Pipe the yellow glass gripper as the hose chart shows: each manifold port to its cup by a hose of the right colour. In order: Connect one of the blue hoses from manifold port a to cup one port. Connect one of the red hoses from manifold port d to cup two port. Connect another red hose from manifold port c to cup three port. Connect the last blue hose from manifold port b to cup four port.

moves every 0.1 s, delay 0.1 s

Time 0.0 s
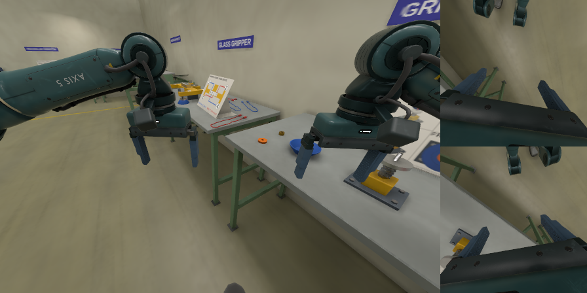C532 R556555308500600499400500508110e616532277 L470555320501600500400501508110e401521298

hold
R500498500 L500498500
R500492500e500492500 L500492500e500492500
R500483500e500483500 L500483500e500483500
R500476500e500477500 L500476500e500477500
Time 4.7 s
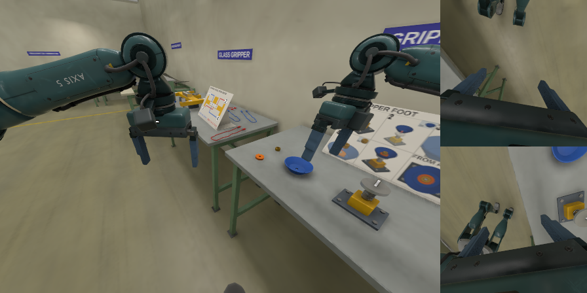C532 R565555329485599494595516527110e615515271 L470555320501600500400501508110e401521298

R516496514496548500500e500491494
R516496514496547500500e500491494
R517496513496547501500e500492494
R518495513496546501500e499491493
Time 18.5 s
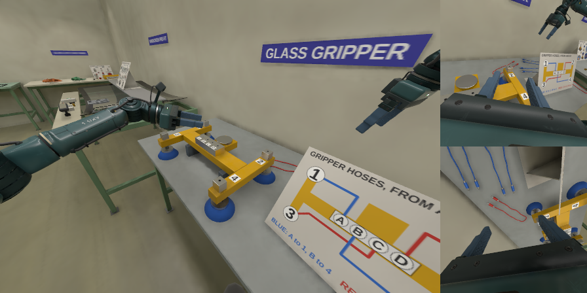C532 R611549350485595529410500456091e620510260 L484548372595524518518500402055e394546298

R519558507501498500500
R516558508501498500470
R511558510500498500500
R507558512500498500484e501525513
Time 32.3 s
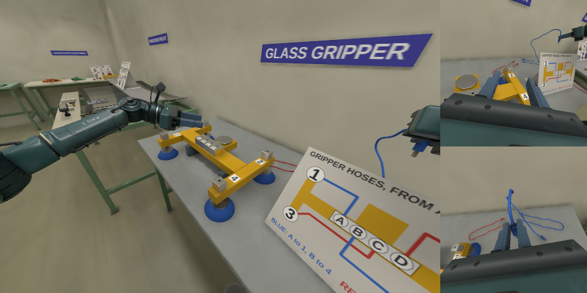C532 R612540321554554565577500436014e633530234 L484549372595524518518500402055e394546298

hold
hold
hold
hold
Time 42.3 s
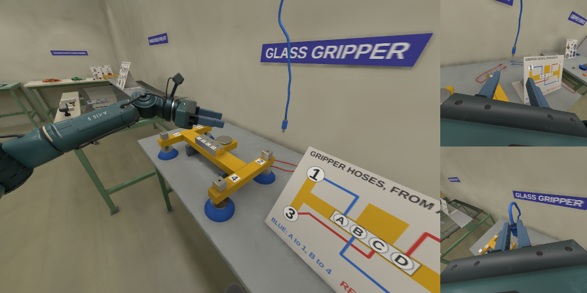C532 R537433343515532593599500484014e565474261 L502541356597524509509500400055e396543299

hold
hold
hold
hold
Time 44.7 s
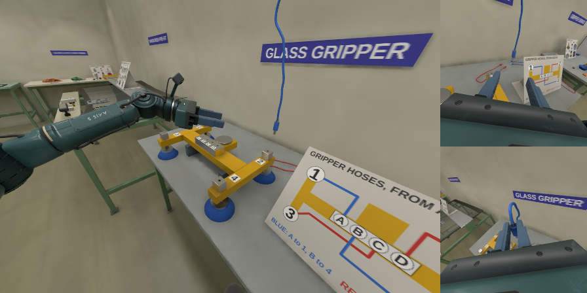C532 R537433343515532593599500484014e565474261 L502541356597524509509500400055e396543299

hold
hold
hold
hold
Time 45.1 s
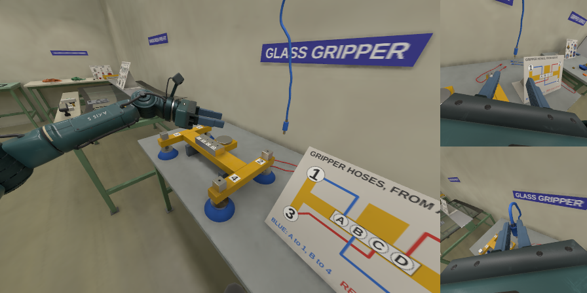C532 R537433343515532593599500484014e565474261 L502541356597524509509500400055e396543299

hold
hold
hold
hold
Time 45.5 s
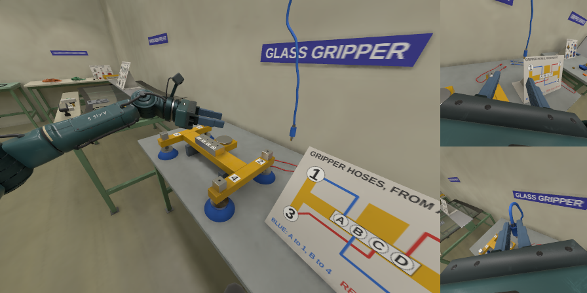C532 R537433343515532593599500484014e565474261 L502541356597524509509500400055e396543299

hold
hold
hold
hold
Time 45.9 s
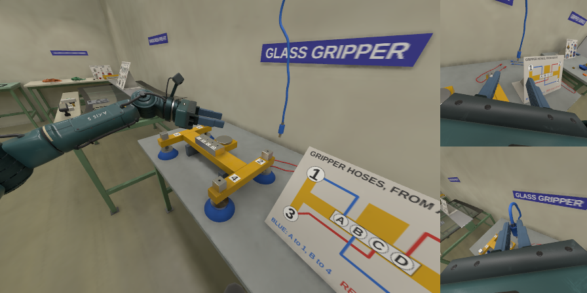C532 R537433343515532593599500484014e565474261 L502541356597524509509500400055e396543299

hold
hold
hold
hold
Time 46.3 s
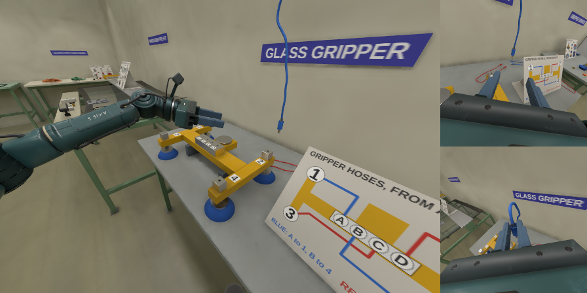C532 R537433343515532593599500484014e565474261 L502541356597524509509500400055e396543299

hold
hold
hold
hold
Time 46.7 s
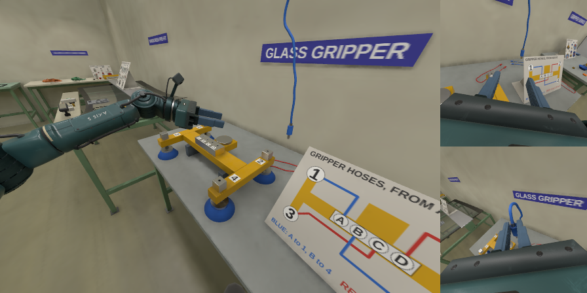C532 R537433343515532593599500484014e565474261 L502541356597524509509500400055e396543299

hold
hold
hold
hold
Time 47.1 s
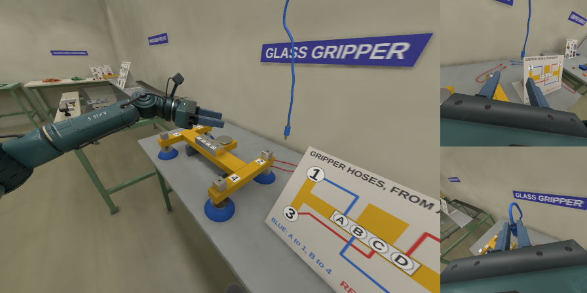C532 R537433343515532593599500484014e565474261 L502541356597524509509500400055e396543299

hold
hold
hold
hold
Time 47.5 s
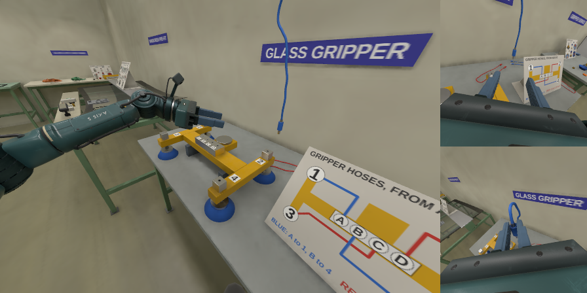C532 R537433343515532593599500484014e565474261 L502541356597524509509500400055e396543299

hold
hold
hold
hold
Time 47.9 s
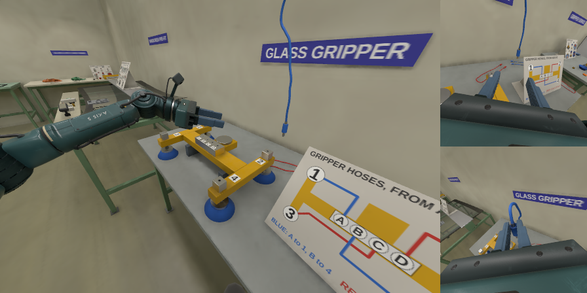C532 R537433343515532593599500484014e565474261 L502541356597524509509500400055e396543299

hold
hold
hold
hold
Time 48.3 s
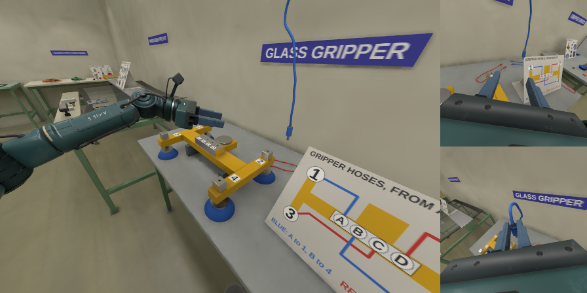C532 R537433343515532593599500484014e565474261 L502541356597524509509500400055e396543299

hold
hold
hold
hold
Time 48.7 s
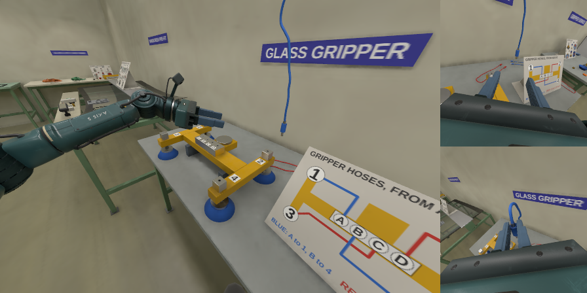C532 R537433343515532593599500484014e565474261 L502541356597524509509500400055e396543299

hold
hold
hold
hold
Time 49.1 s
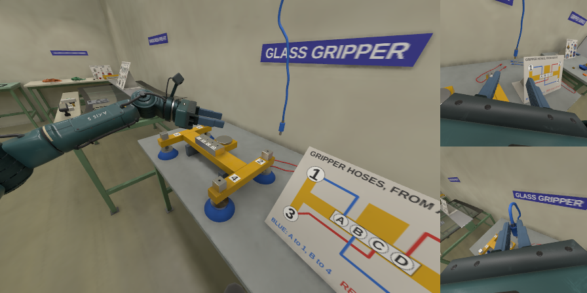C532 R537433343515532593599500484014e565474261 L502541356597524509509500400055e396543299

hold
hold
hold
hold
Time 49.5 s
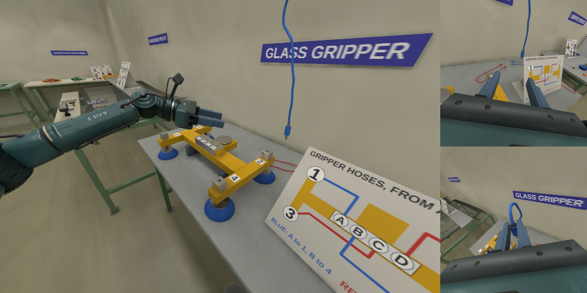C532 R537433343515532593599500484014e565474261 L502541356597524509509500400055e396543299

hold
hold
hold
hold
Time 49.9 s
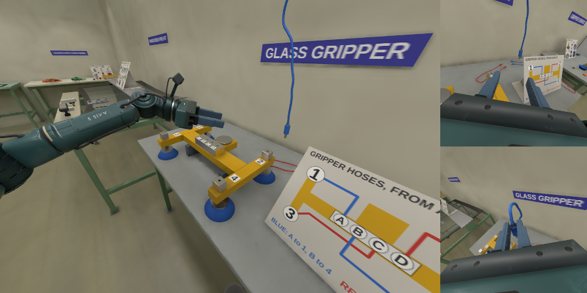C532 R537433343515532593599500484014e565474261 L502541356597524509509500400055e396543299

hold
hold
hold
hold
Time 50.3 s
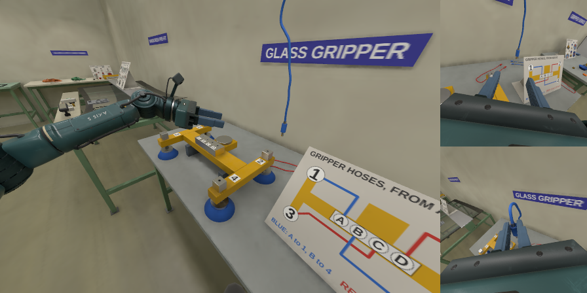C532 R537433343515532593599500484014e565474261 L502541356597524509509500400055e396543299

hold
hold
hold
hold
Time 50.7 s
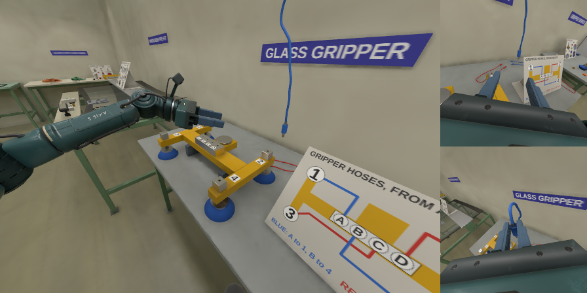C532 R537433343515532593599500484014e565474261 L502541356597524509509500400055e396543299

hold
L513501500
L528503499500500501503
L543504498500500502500e525488516
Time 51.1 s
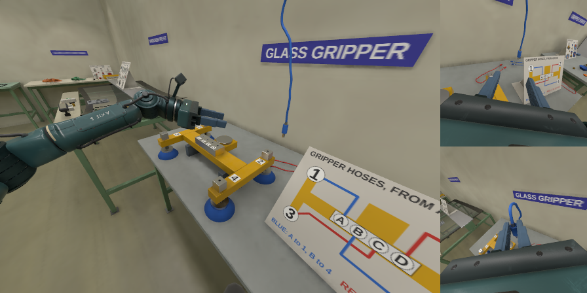C532 R537433343515532593599500484014e565474261 L507542356597525509509500400058e399542301

L550505499500499502496e531486518
L554505498500500502500e537488519
L554505498499500502497e540491518
L551505498500500502500
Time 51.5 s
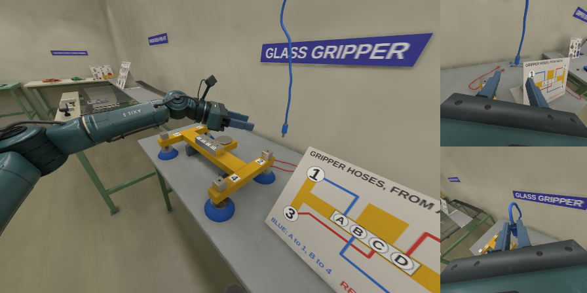C532 R537433343515532593599500484014e566474261 L529544355596528508509500400052e414538309

L547504498500499502500
L537504499500499502500
L527502499
L514502500
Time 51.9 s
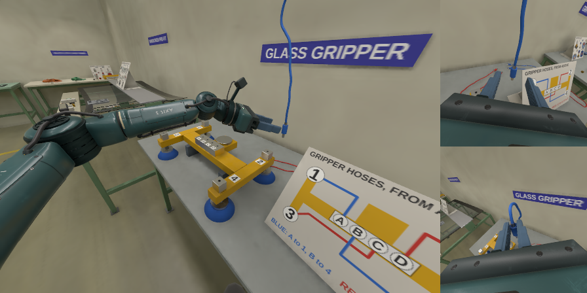C532 R537433343515532593599500484014e566474261 L545546355595530509509500400052e427535313

L505500500
hold
hold
hold
L508501501500500499490
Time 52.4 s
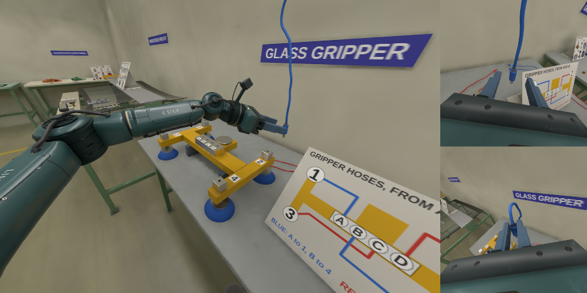C532 R537433343515532593599500484014e566474261 L546546355595530509510500400052e428535313

L516503501500500498484
L520504501500500497500
L516504501500500498460
L509502501500500499464
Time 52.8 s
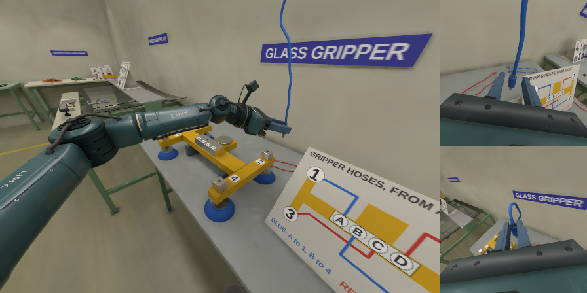C532 R537433343515532593599500484014e566474261 L553547355596527509509500400028e434538314

hold
hold
hold
hold
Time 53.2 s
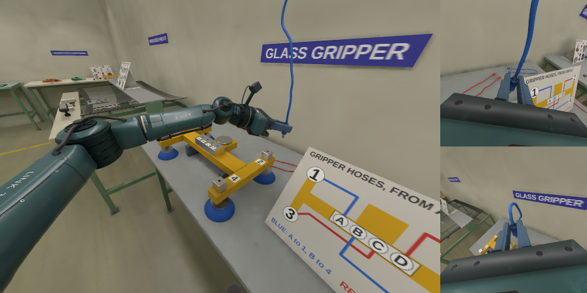C532 R537433343515532593599500484014e566474261 L554547355596527509510500400015e435538314

R499502500 L498500500
R495514499 L487500503501498500500
R491530499 L473501506501496500500
R486547499500499500500 L459501509500494500500
R483558500 L451501510499493499500
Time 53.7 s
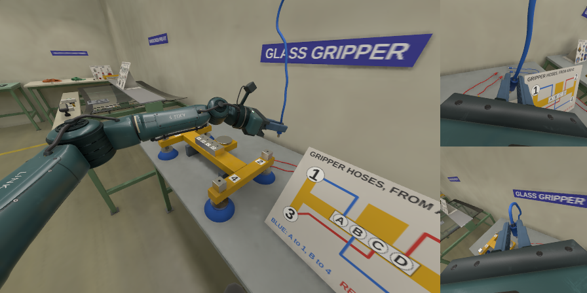C532 R535442342515532594599500484014e575476262 L546548357595527513514500401015e426537313

R481563500499498500500e525511504 L447501511500492500500
R480563499 L446502511500492500500
R480563499 L445501511500492500500e460498482
R480563499500499500500 L445502511500492500500e460501479
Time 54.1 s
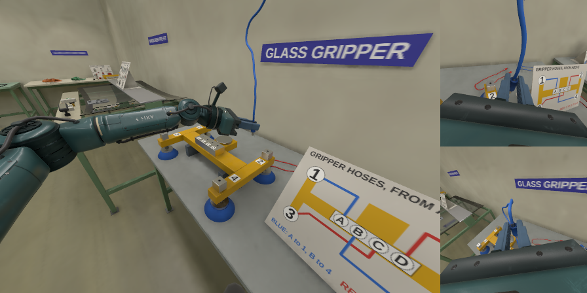C532 R527467342513532594599500486014e584480264 L524548361593526524525500403015e408536306

R480563500 L445502512500492500500e463503478
R481563499499498500500 L445502512500492500500e466504477
R481563500 L444502512500492500500e468505476
R481563500 L445502511500492500500e471506476
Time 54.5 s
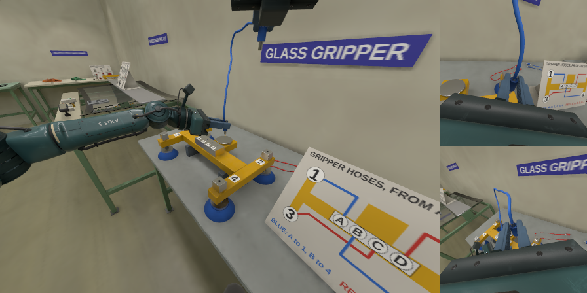C532 R519494342511532594599500488014e584483270 L501549366590526535536500407015e393538296

R480563500500499500500 L445501511500492500500e475505477
R480564500 L445502511500492500500e476505475
R481563500500498500500 L445502511500492500500
R481562499 L446501511500492500500
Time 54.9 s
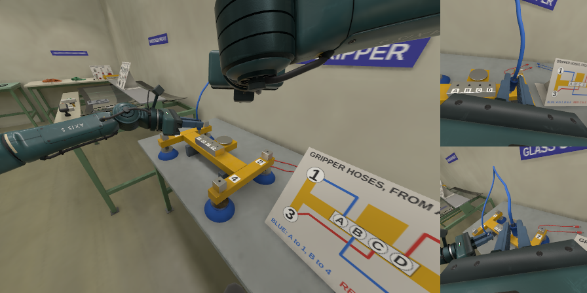C532 R510520342510532594599500489014e577488279 L478549371585526545547500412015e383540286

R482558499e473516524 L450501511500493500500
R483554499499499500500e472516522 L455501510500494500500
R486543500e477515518 L463501508500495500500
R490532500500499500500e483513514 L472501505500495500500
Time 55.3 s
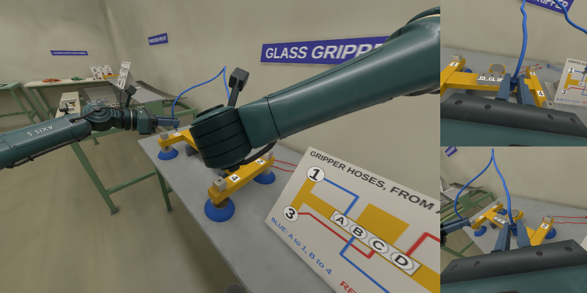C532 R503544342508533594600500491014e566495288 L458550375580526553555500417015e378542279

R495517500 L485501503
hold
hold
R501500500
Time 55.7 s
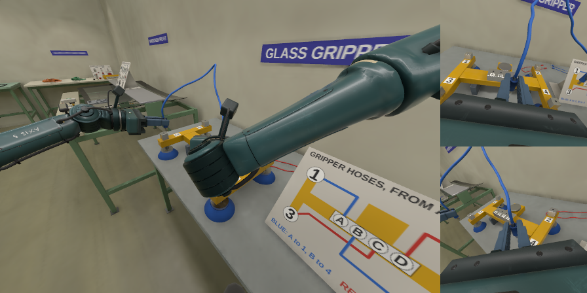C532 R501550342508532594600500492014e563497290 L452550376579526556558500419015e377542278

R500500500
hold
hold
hold
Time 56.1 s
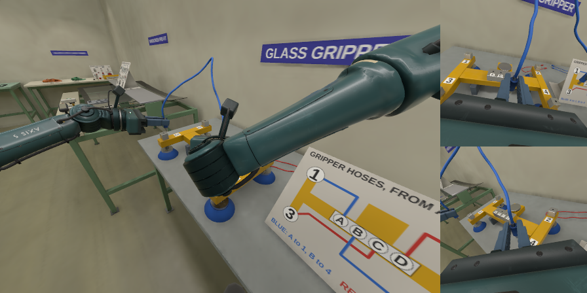C532 R501550342508533594600500492014e563497290 L452550376579526556558500419015e377542278

B500501499
B500503498
B501506496
B502508494
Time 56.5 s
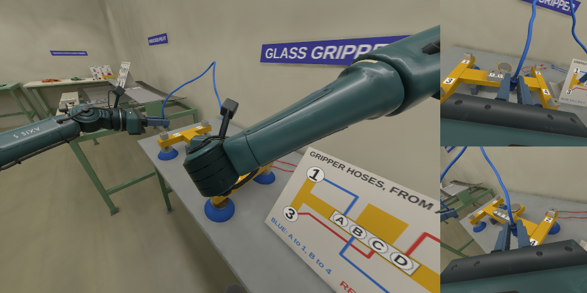C532 R501550342508533594600500492014e563497290 L452550376579526556558500419015e376542278

L499500500 B502511493
B503513491
B503515490
B504517488
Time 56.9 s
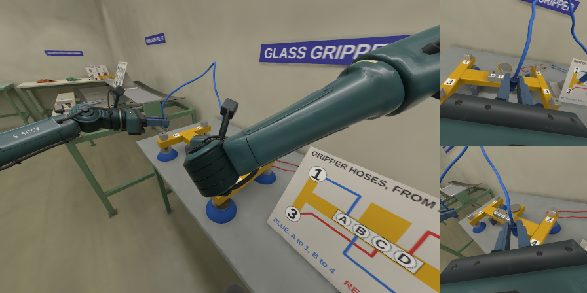C532 R501550342508532594600500492014e563497290 L452550376579526556558500419015e376542278

B504519487
B505521485
B506523483
B506525482
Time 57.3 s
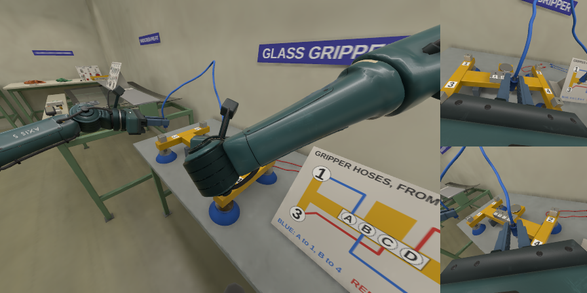C532 R501550342508533594600500492014e563497290 L452550376579526556558500419015e376542279

B506527481
B507528480
B507530479
B508532478
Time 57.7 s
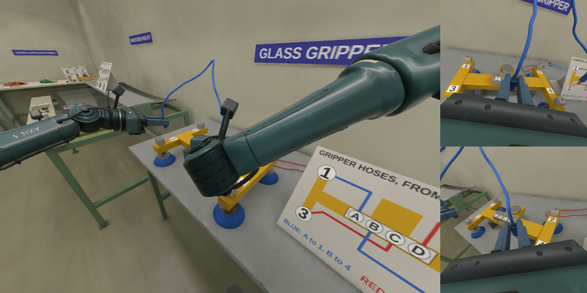C532 R501550342508532594600500492014e562497290 L452550376579526556558500419015e376542279

B508533476
B509534475
B509536474
B509537474
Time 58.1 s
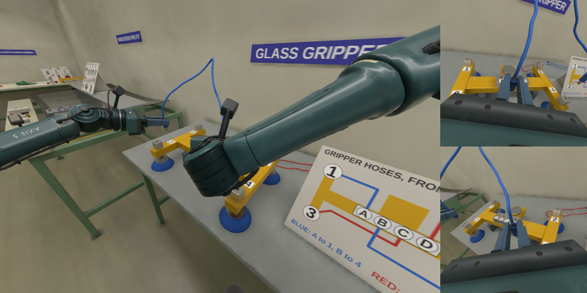C532 R501550342508533594600500492014e562497290 L452550376579526556558500419015e375542279

B509538473
B509539473
B510540472
B510541471
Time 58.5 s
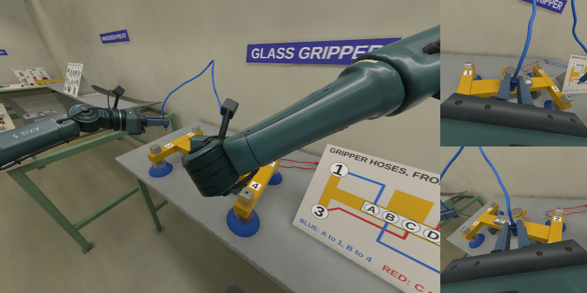C532 R501550342508533594600500492014e562497290 L452550376579526556558500419015e375542279

L500500500 B510541470
B510542470
B510542471
B511542471
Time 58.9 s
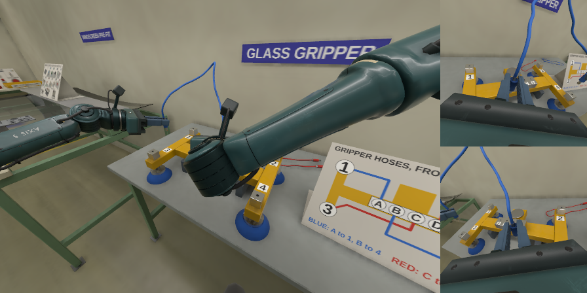C532 R501550342508533594600500492014e562497290 L452550376579526556558500419015e375542279

B511542470
B511542470
B510542470
B510542470
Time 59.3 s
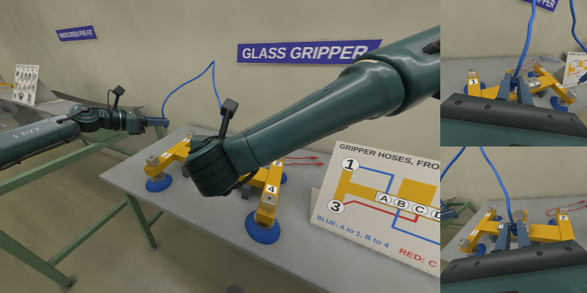C532 R501550342508533594600500492014e562497290 L452550376579526556558500419015e375542279

B510541470
B510540471
B510540472
B510539473
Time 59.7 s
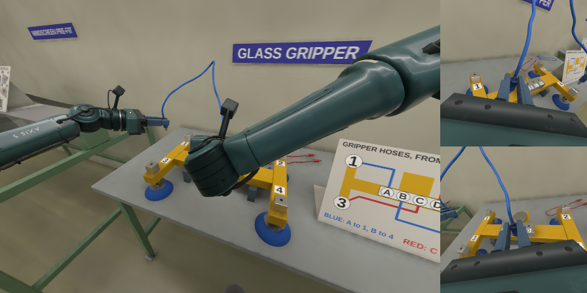C532 R501550342508533594600500492014e562497290 L452550376579526556558500419015e375542279

B509538473
B509537474
B509536474
B508535475
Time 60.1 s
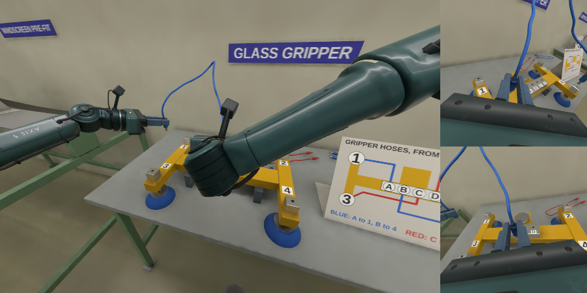C532 R501550342508533594600500492014e562497290 L452550376579526556558500419015e375542279

B508534476
B508532478
B507530479
B507529480
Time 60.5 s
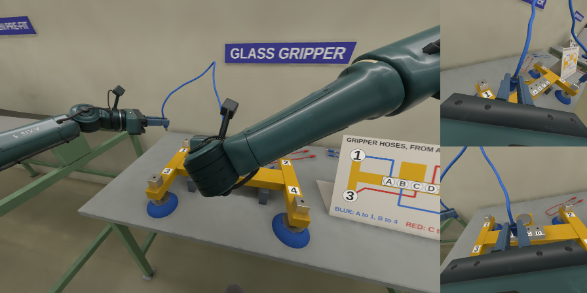C532 R501550342508533594600500492014e563497290 L452550376579526556558500419015e376542279

B506527480
B506525482
B505523483
B505522485
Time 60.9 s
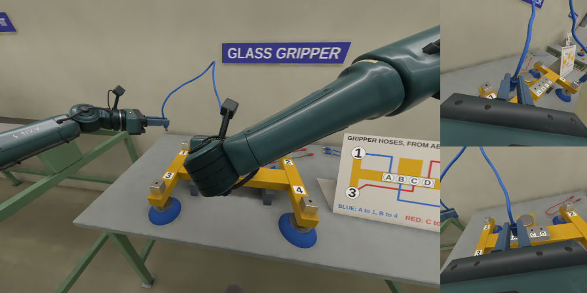C532 R501550342508533594600500492014e563497290 L452550376579526556558500419015e376542279

B505519486
B504517488
B503515490
B503513491
